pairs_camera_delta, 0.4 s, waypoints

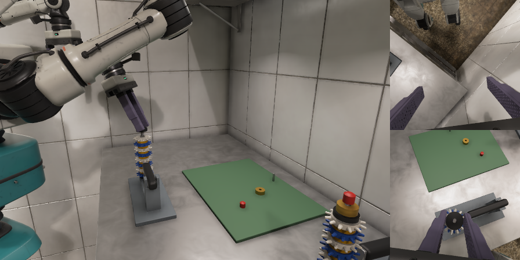R -169 -14 779, 43 88 20, -15 28 -95, 34. L -472 -196 920, 1 96 29, -92 -10 38, 128. Base. Camera 1272, -1 -96 -29

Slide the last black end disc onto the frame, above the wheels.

R: position x=+0 y=+5 z=+1 rotation rx=+0.1 ry=+0.0 rz=+0.1 grip=-4 | base forward=+0 left=+0 turn_left=+0.0
